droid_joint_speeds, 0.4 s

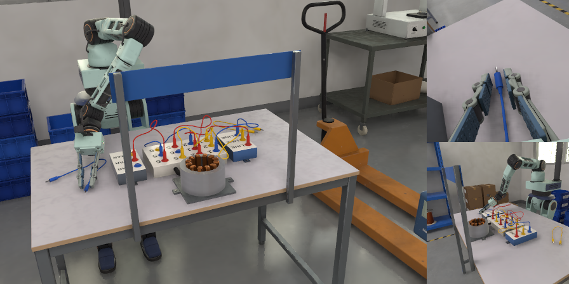R joints -19 79 -36 114 -2 -57 -135, 606 -170 823, 78 -23 -58, -28 -96 0, 24. Torso joints 451. Base. Camera 1983 -203 1546, -86 31 -41, 35 94 -3

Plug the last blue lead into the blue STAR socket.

[0.00, 0.00, 0.00, 0.00, 0.00, 0.00, 0.00, 1.00, 0.000, 0.000, 0.000, 0.000]
